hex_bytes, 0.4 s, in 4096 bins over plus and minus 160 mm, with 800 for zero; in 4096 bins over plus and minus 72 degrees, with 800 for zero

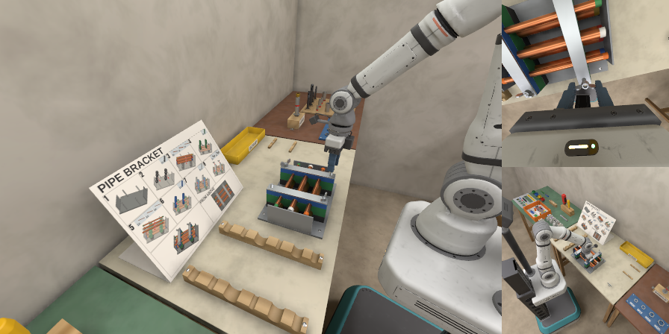R 264 427 658, 0 100 1, 56 -1 83, 37. Base. Camera 558, -2 54 84, 100 4 0

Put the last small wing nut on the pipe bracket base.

8017F0802800800808FF7800800800
